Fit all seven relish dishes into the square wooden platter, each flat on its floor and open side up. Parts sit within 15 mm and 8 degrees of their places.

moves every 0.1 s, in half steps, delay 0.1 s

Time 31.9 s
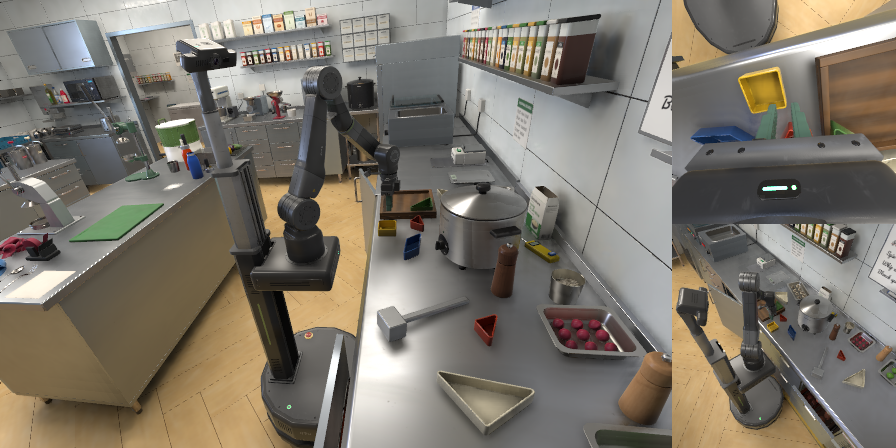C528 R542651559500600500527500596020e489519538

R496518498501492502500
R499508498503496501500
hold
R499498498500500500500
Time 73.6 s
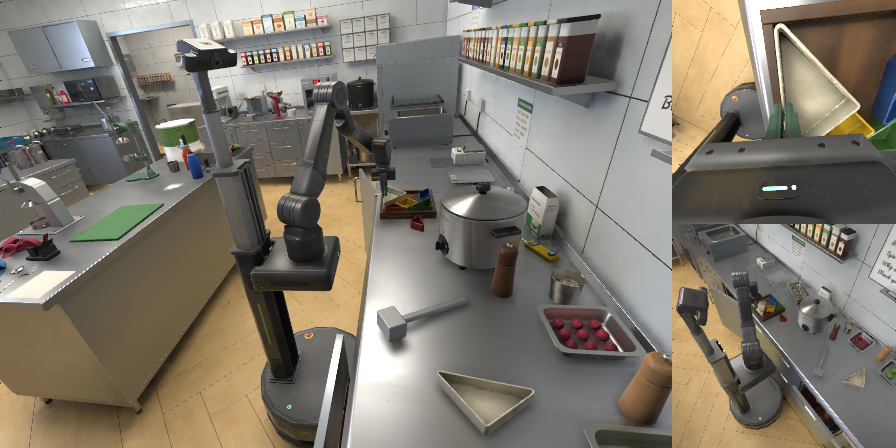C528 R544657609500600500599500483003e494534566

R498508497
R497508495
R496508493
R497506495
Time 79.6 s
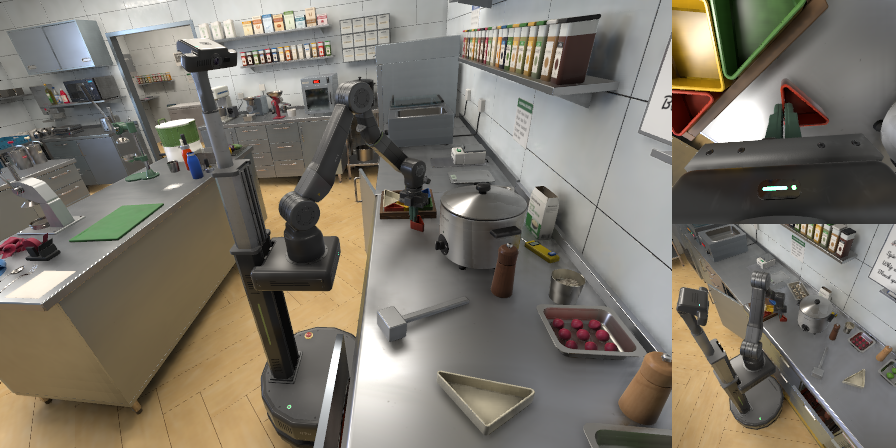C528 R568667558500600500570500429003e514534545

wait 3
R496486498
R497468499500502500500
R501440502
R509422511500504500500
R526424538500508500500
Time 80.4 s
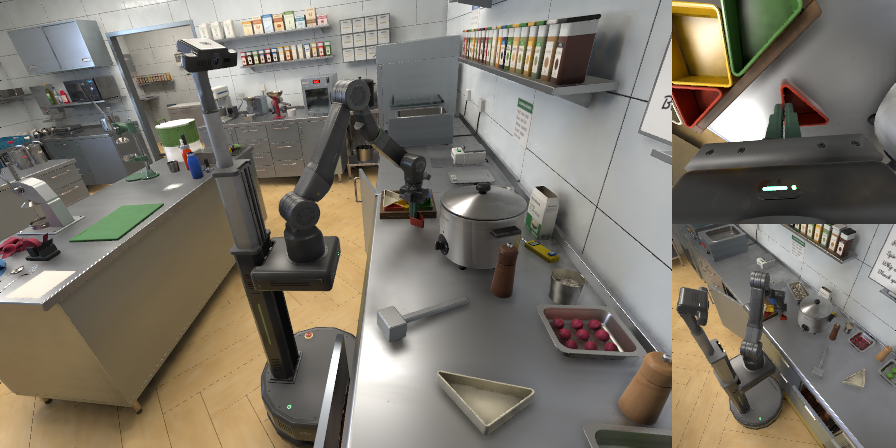C528 R568660558500600500570500428003e510531543

R540440567500508500500
R533468595500508500500
R518490611500510500500
R502498617499510498500
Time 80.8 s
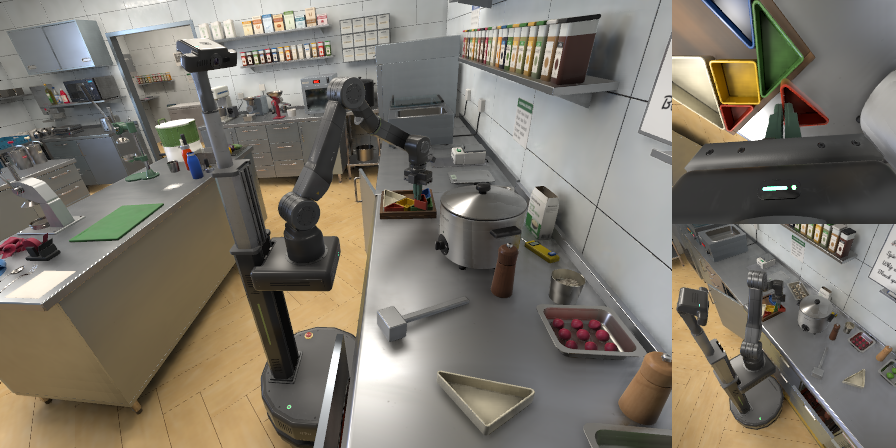C528 R575647572499600500565500424003e508531547

R494498610502510499500
R492500597502508499500
R496504580502506499500
R498510558
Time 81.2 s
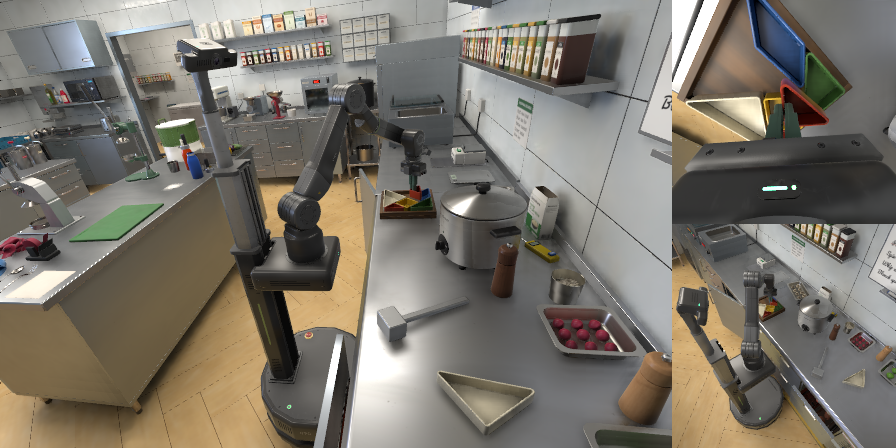C528 R575648597500600499559500420003e509537559

R501514535500502500500
R501510516
R499506503
R498502497502500499500
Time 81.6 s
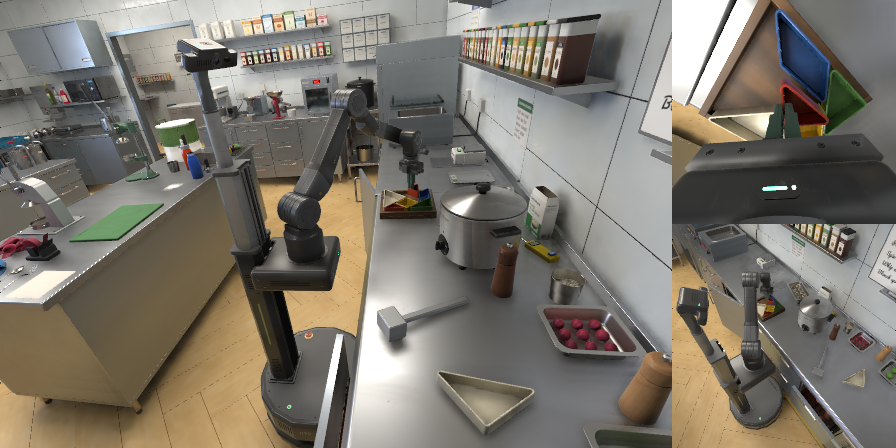C528 R576650606500600499558499418003e510541565

hold
hold
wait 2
R497500499
R497504499
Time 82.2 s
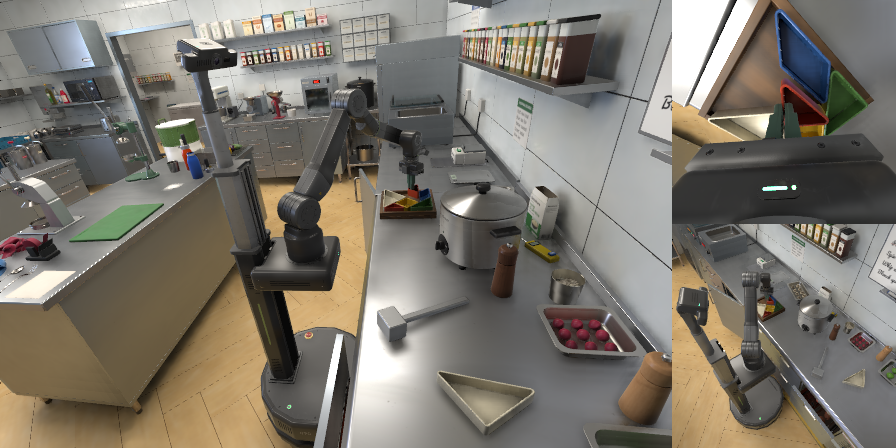C528 R576651606500600500558500418003e510541565

R499508498
R499510498
R499510498
R497508499
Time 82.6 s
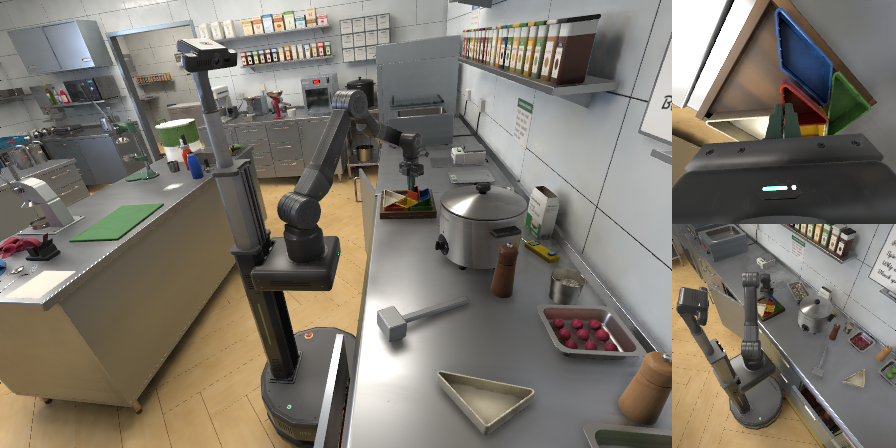C528 R576653606500600500558500418003e511542565

R496508498
R496508498
R499508498
R499508498
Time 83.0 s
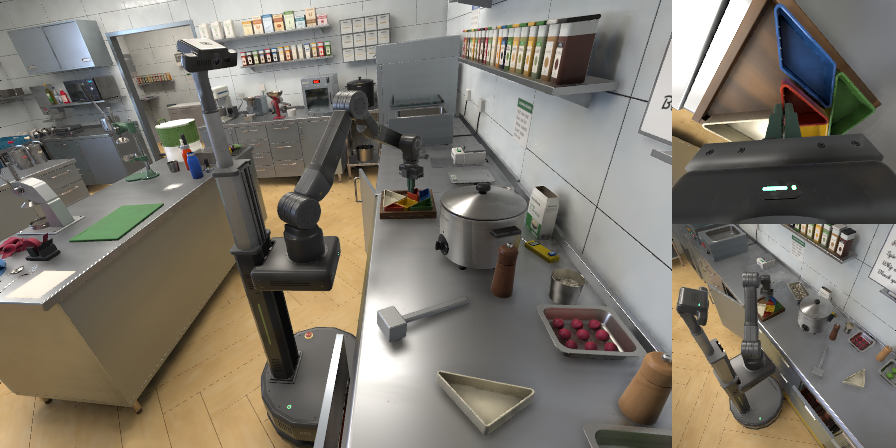C528 R576656606500600500558500418003e511543566

R499508498
R497508499
R497508499
R498510497
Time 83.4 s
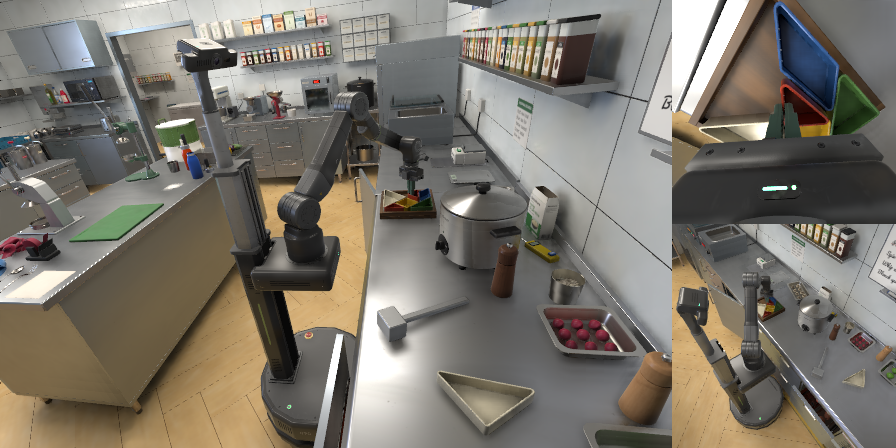C528 R576658606500600500558500418003e512544567

R498510497
R498508497
R498508497
R498508497
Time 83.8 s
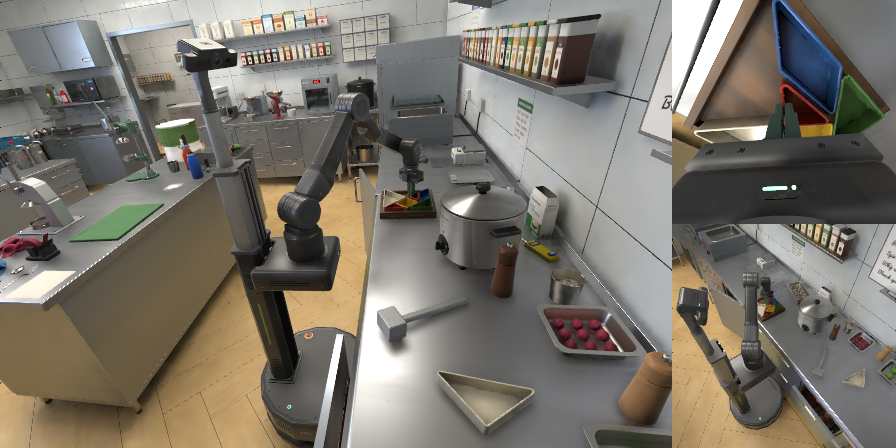C528 R576661606500600500558500418003e513545567

R499506498
R497504499
hold
hold
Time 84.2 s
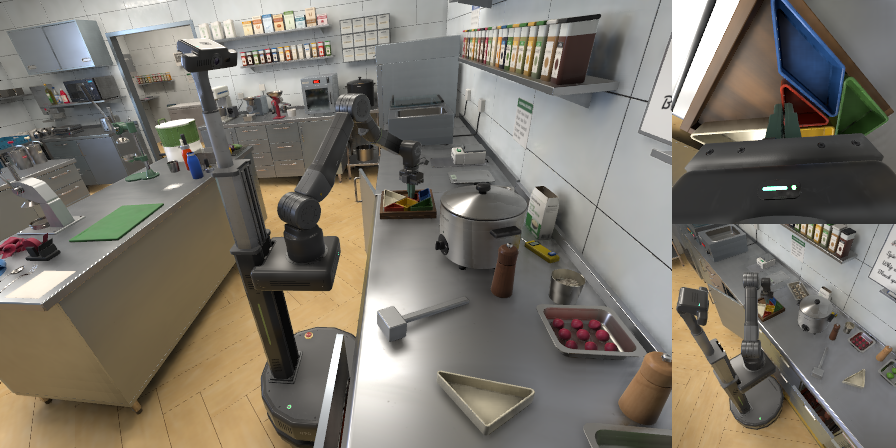C528 R576662606500600500558500418003e513546568

hold
R499500498500500500517
hold
hold
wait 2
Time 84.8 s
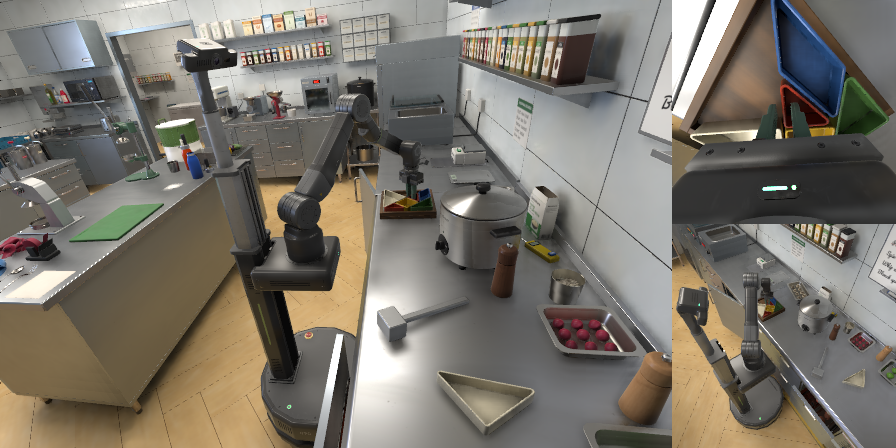C528 R576663606500600500558500418020e513546568

hold
R496484498
R496468493
R486456474500502500500
R474452448500506500500
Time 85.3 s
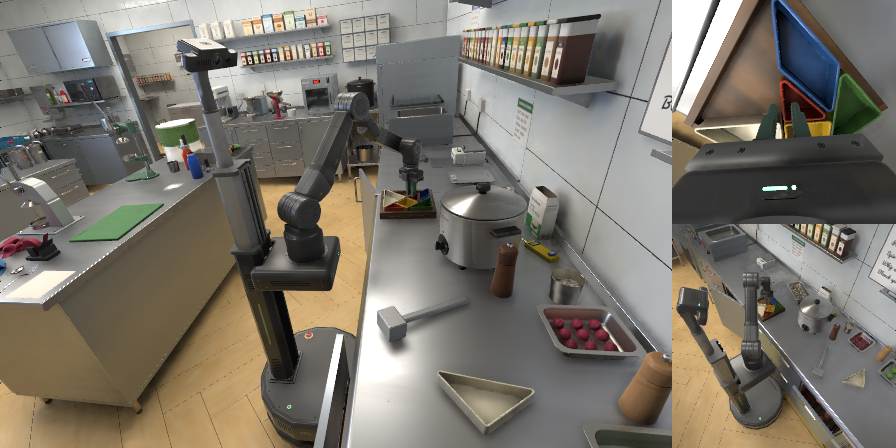C528 R575658605500600500558500418020e512545567

R462462417500508500500
R456478393500510500500
R459490382500510500500
R462496380500512500500
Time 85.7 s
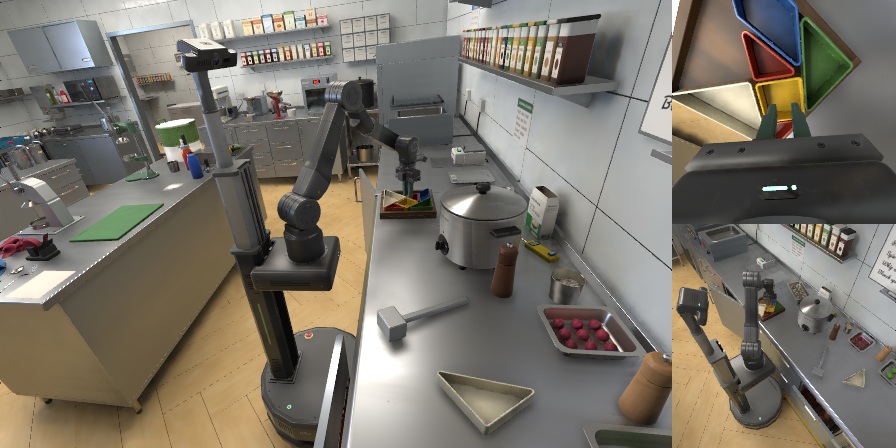C528 R567652585500600500552500415020e506533555

R468500378500512500500
R473500378500512500500
R476498378498514501500
R479498376498514501500
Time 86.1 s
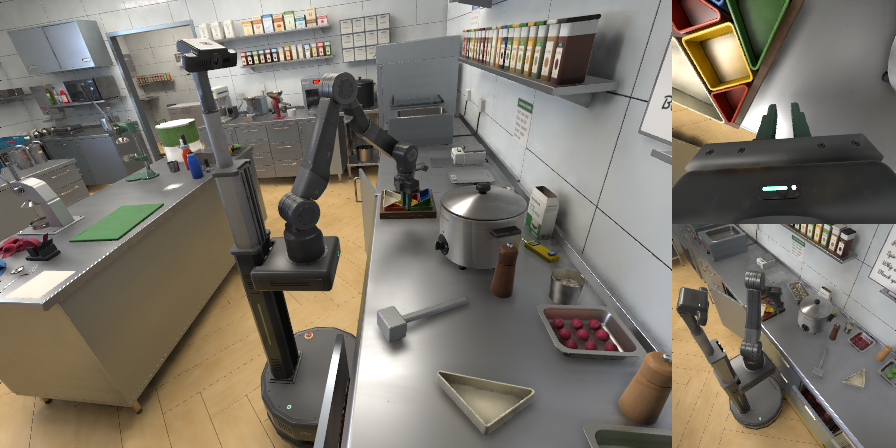C528 R561652558500600501544501410020e501525541

R484498376498514501500
R485498375500516500500
R488498375500516500500
R491498376497516499500
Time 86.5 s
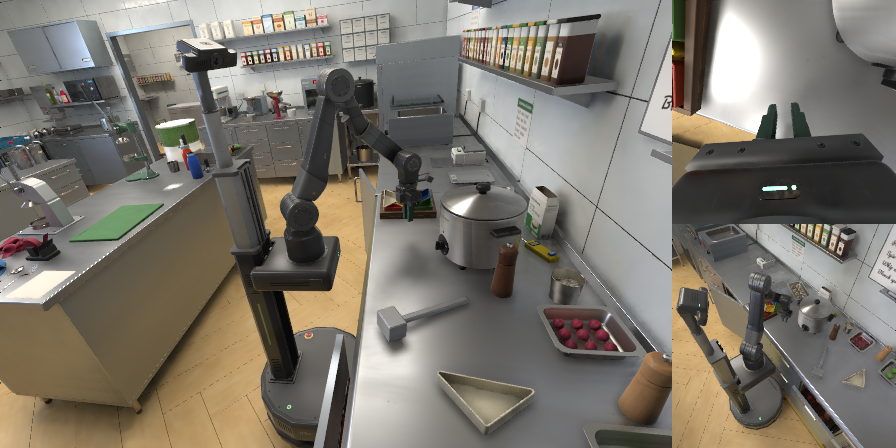C528 R557652531500600501533501405020e499521529

R492500375497516499500
R495500376498516501500
R497500374498516501500
R500498375497516499500
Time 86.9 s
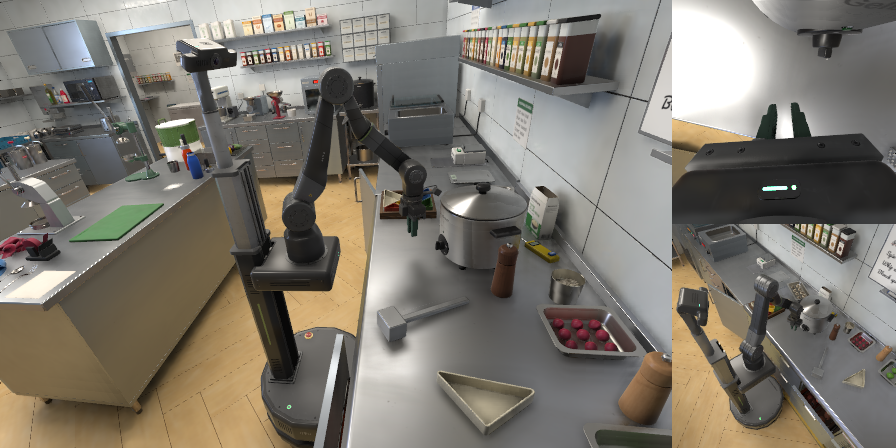C528 R556652503500600501521501402020e500520517

R501498374497516499500
R501500374499516498500
R504500375500516500500
R507498375498516501500
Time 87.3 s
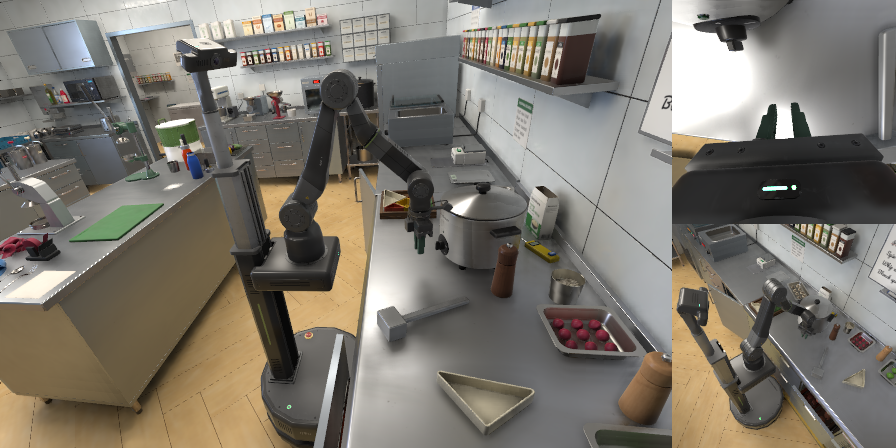C528 R556652475500600501508501400020e502522504

R507500375497516499500
R507500375497516499500
R509498374498516501500
R510498376498514501500
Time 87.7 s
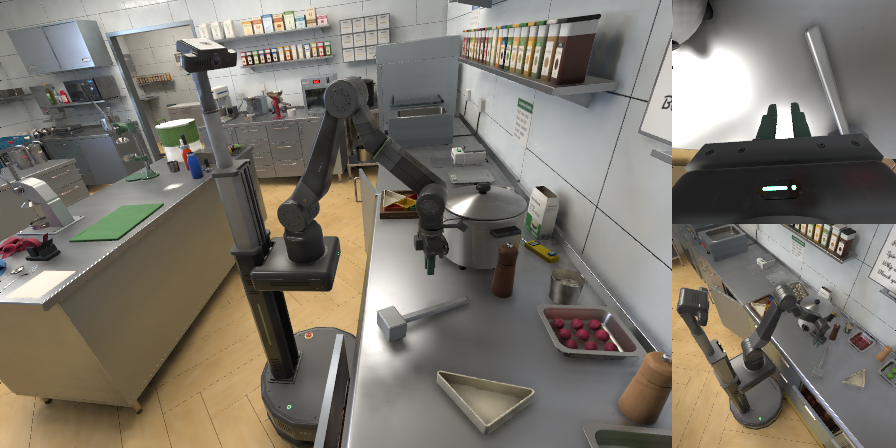C528 R557652448500600501496501400020e507526490

R510500376498514501500
R510498376497514499500
R511498378499514498500
R510498380500514500500
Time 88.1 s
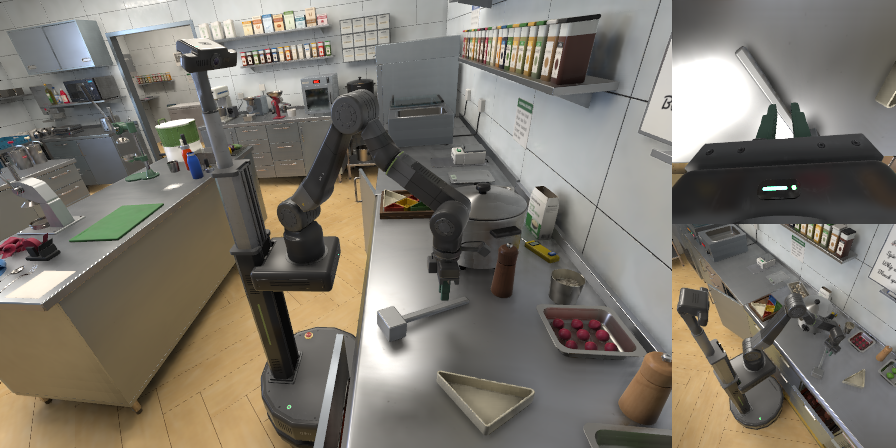C528 R560652420500600500485500401020e511533475

R512500379498514501500
R512500379497512499500
R511500382499510498500
R513500388499510498500
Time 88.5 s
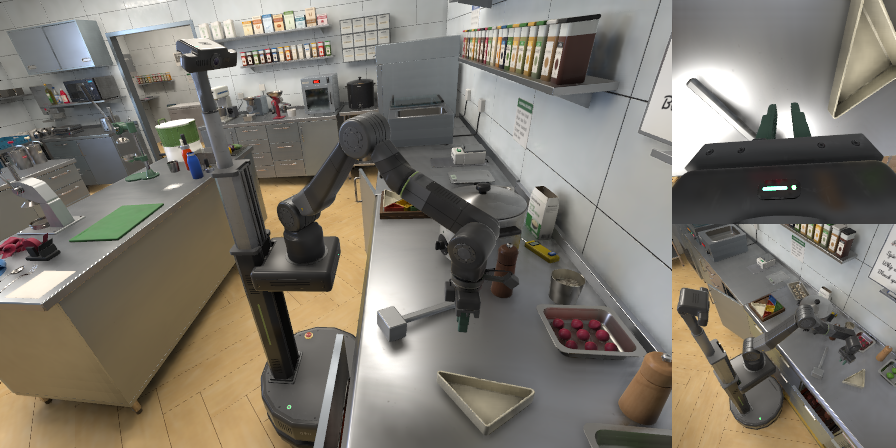C528 R562652392500600501475500403020e515545459

R512504403497510499500
R510506418498508501500
R508510441
R504514462499502498500
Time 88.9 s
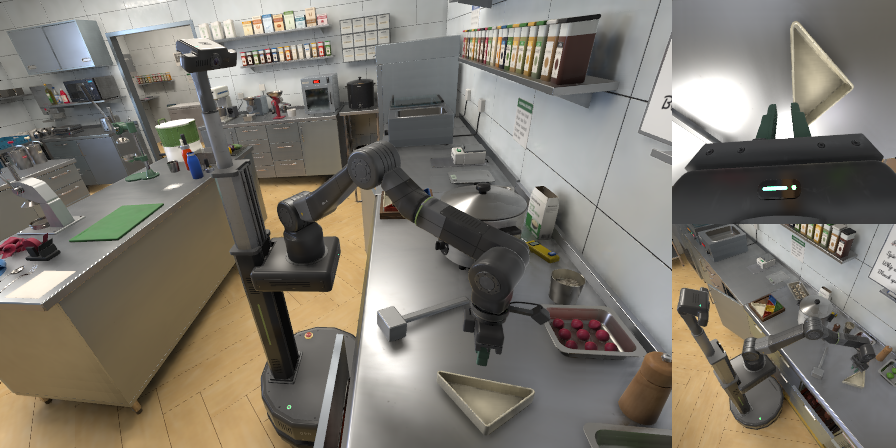C528 R565653371499600501469500405020e519561446

R501510483
R499504494
hold
hold
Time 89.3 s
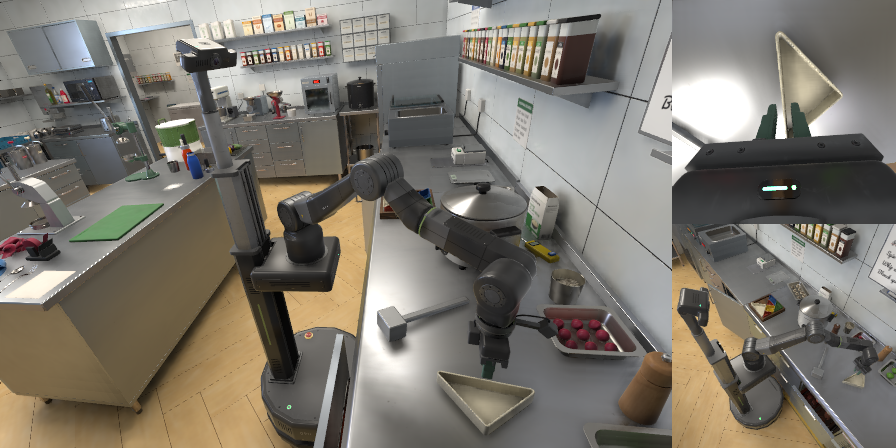C528 R566656367500600500468500405020e520567442

hold
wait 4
R499498506
R500498507
hold
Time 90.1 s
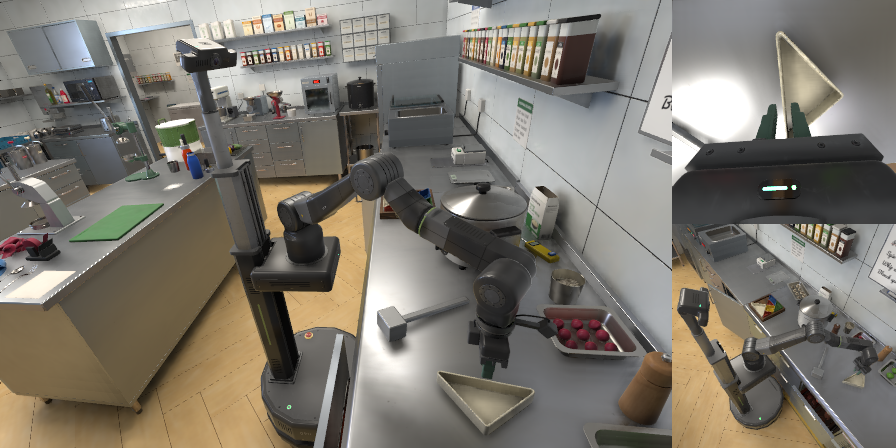C528 R566656367500600500468500405020e520566442

hold
hold
R498506504
R497516507
R497526507
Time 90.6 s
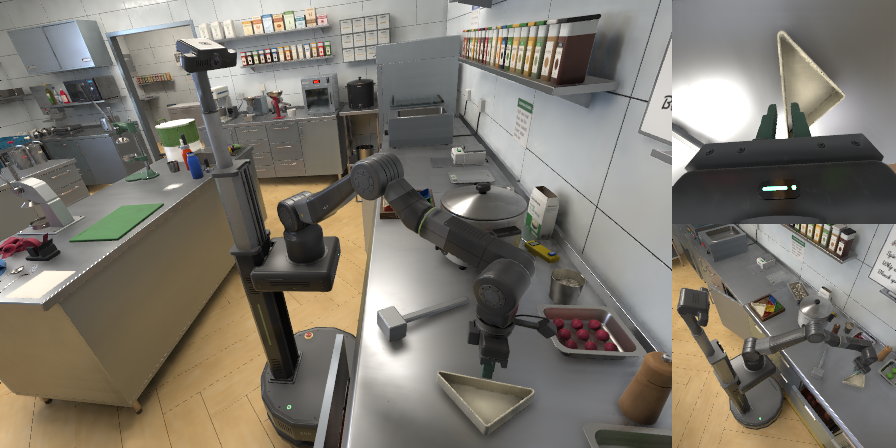C528 R566657368500600500468500405020e520566442

R498534504
R498536501
R498530501
R498520501
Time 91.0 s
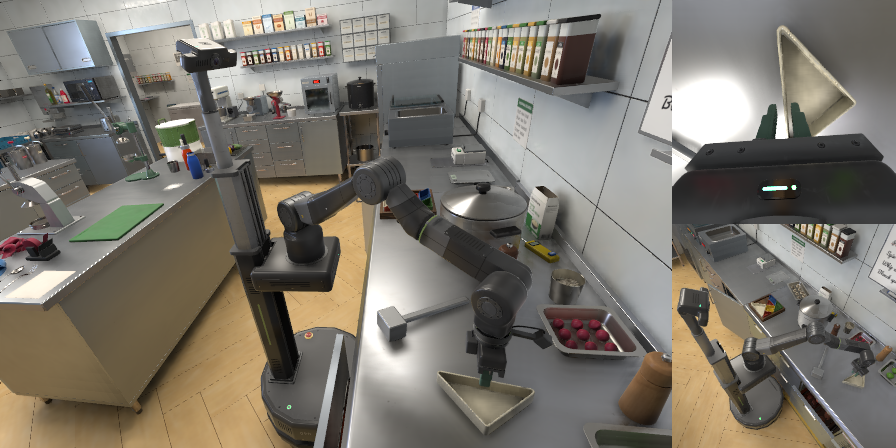C528 R566665368500600500468500405020e521569441

R499510503
hold
hold
hold
R497498502500502500480
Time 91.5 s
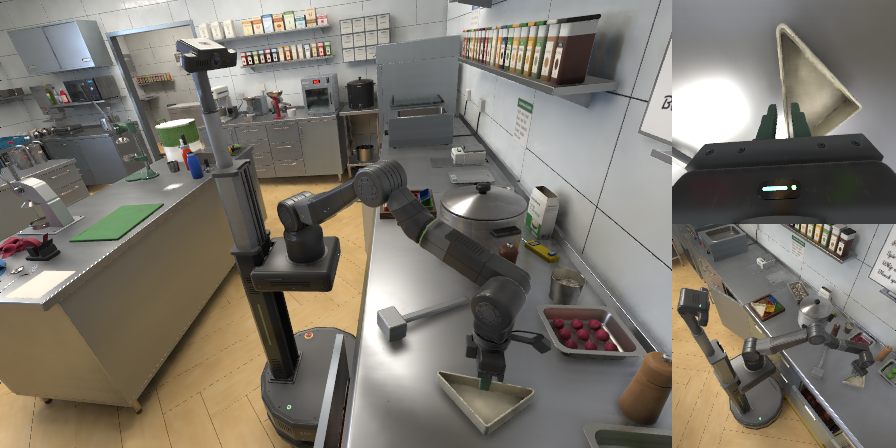C528 R566667368500600500468500405020e521571441

hold
hold
hold
hold
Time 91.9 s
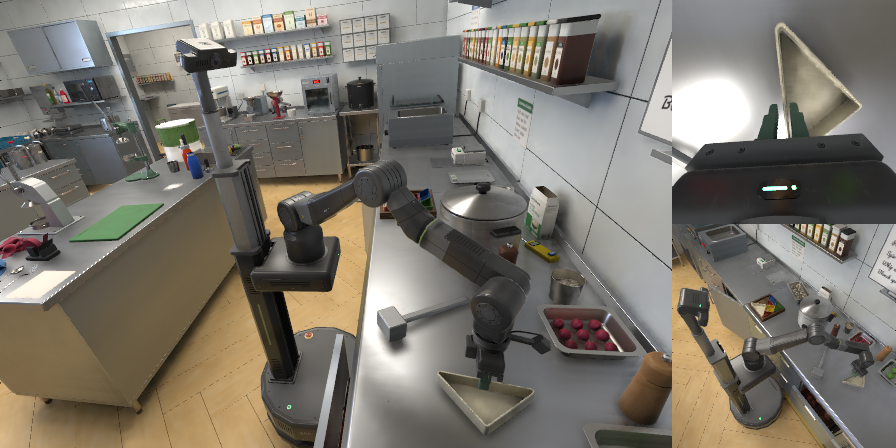C528 R566667368500600500468500405005e521571441

hold
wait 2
R499482503
R498462504
R495430510
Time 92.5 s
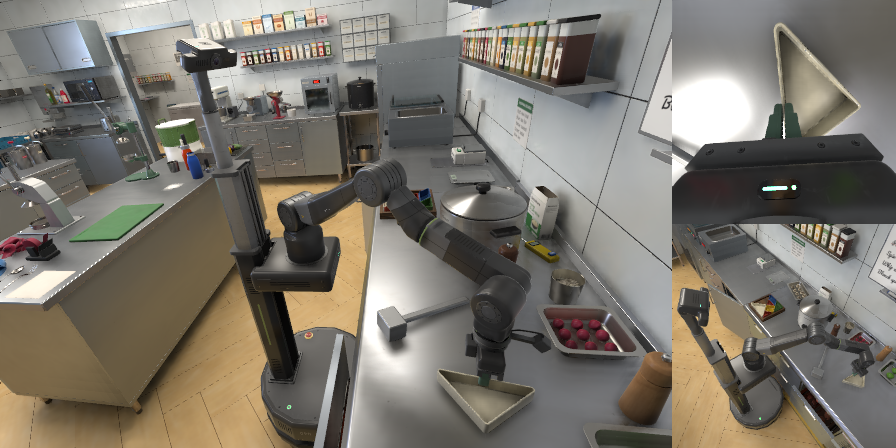C528 R566665368500600501468501405003e521570441

R490408525498498501500
R479400558
R469412590500498500500
R463442615
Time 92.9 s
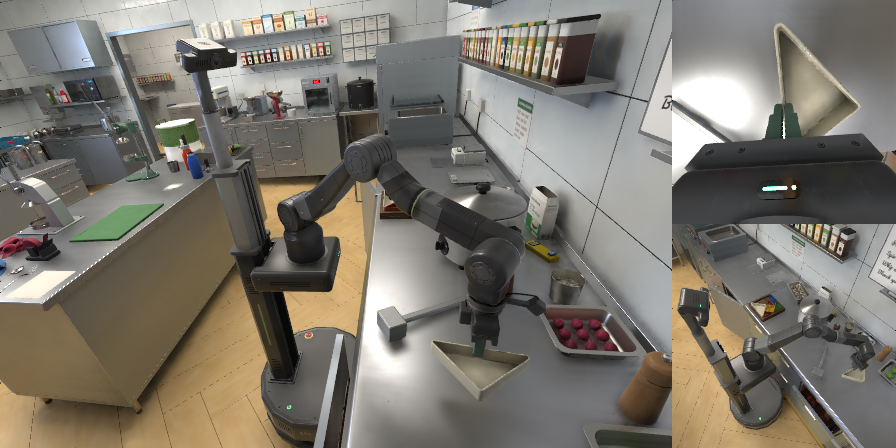C528 R563646377500600500469500405003e517556448

R460474629500498500500
R463490634
R466494637500498500500
R468498638
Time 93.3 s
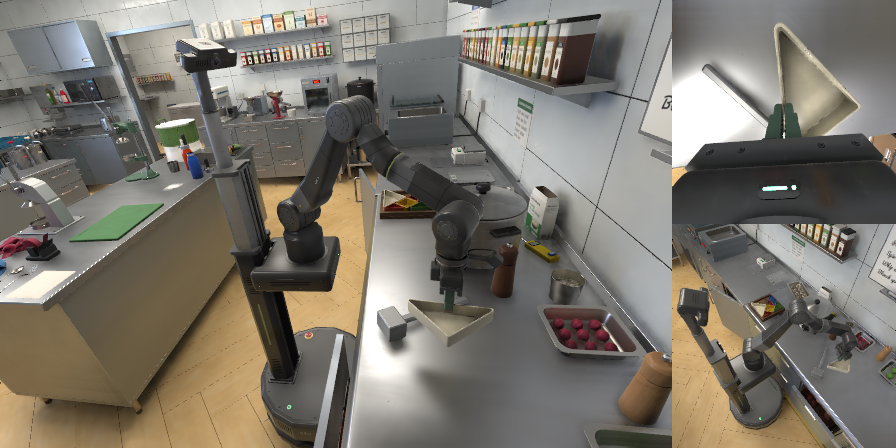C528 R555641405500600500470500405003e507536466

R471498638501498502500
R474496636501496502500
R477496637
R478498639500498500500
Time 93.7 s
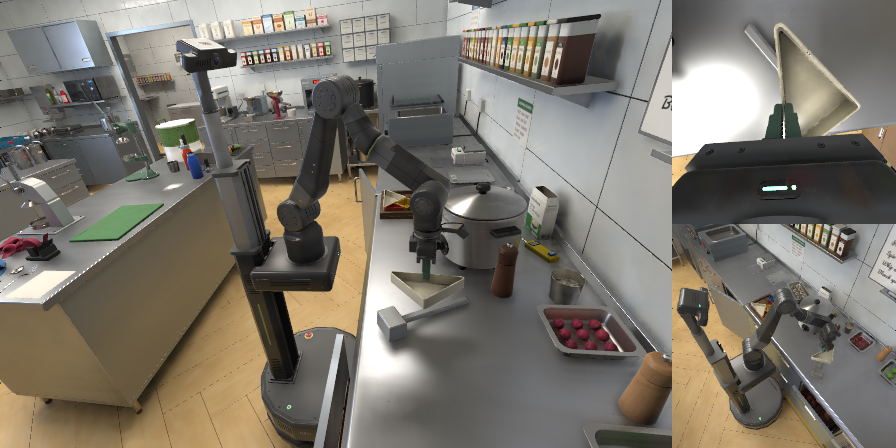C528 R549641435500600500472500404003e499524484

R479498640
R484496640500498500500
R486496639
R488498640502496499500
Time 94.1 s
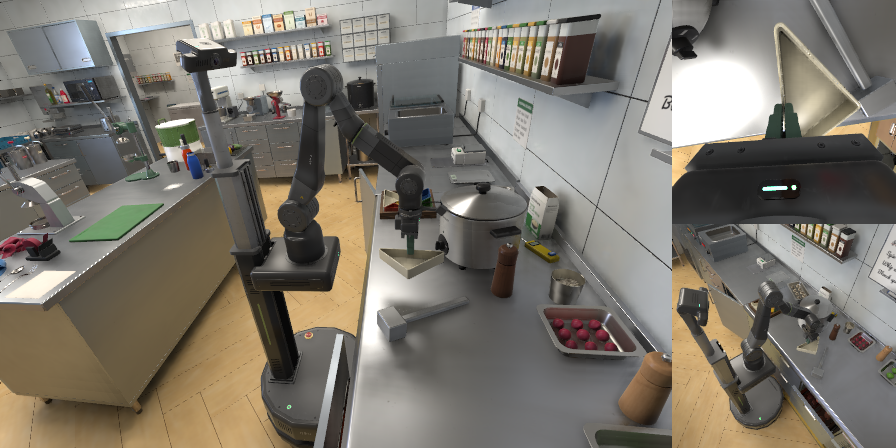C528 R545641466500600499473499404003e491517500

R491498640
R493498639501498502500
R495498640501498502500
R498498640502496499500
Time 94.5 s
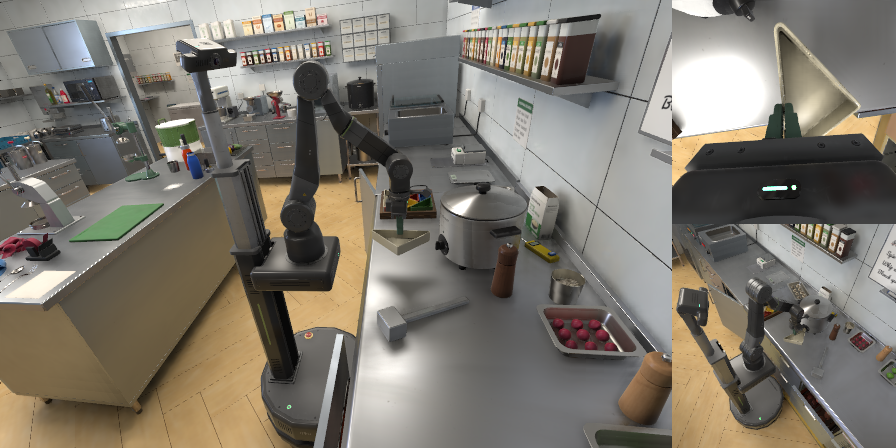C528 R542641497500600499475499403003e483514511

R500498639
R504498639500498500500
R508498641501498502500
R511498642503496501500
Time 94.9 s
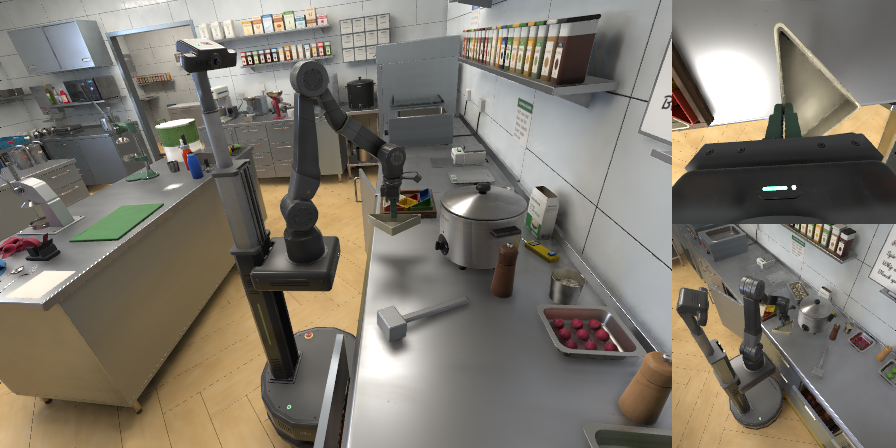C528 R542641528500600499477499403003e480514520

R513498641
R514498640500498500500
R519498639500498500500
R524498641
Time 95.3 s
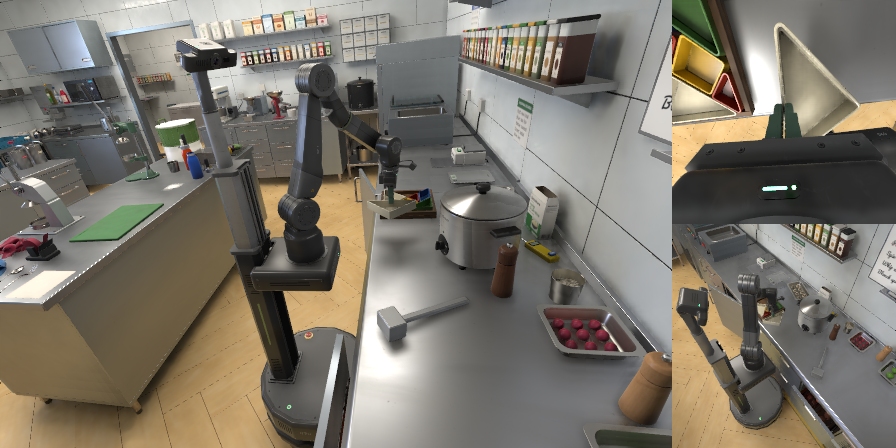C528 R545641559500600499479499402003e484516532

R529498640502498499500
R534498637502496499500
R539498634
R546498634
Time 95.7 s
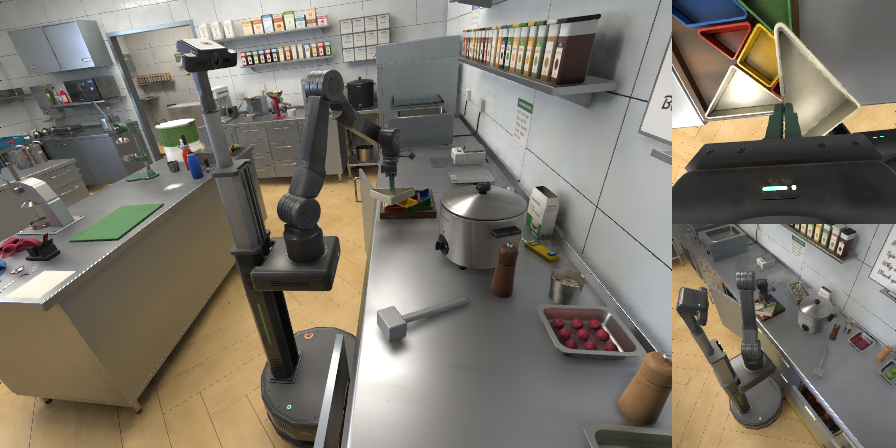C528 R551641589500600500481500402003e490523547

R553498630500498500500
R562502622
R567506611502498499500
R563518590
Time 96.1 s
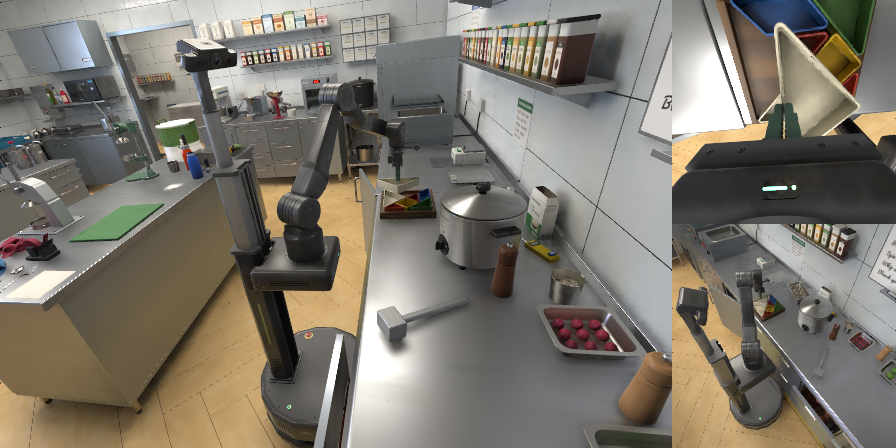C528 R564642617500600499482499402003e500535565

R557528568
R541532543
R522532519
R508522505
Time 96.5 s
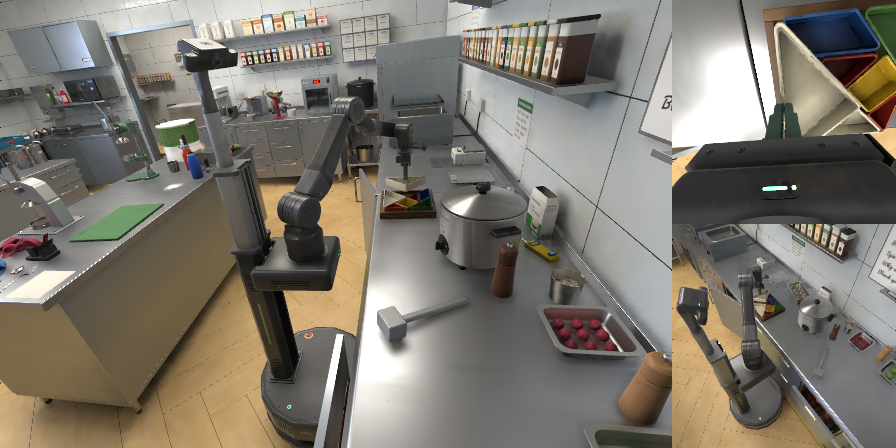C528 R574648630500600500482500402003e509549576

R503510501500498500500
hold
hold
hold
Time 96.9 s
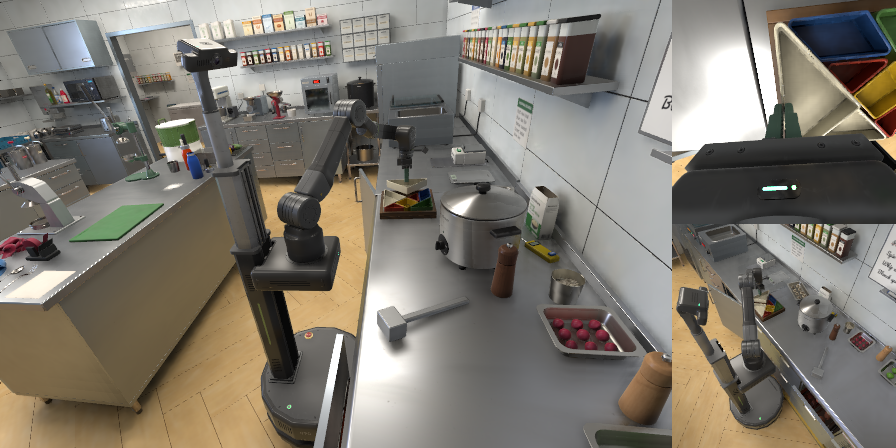C528 R575651631500600500483500401003e510552578

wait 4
R497496495
R496496493
R497496495
hold
hold
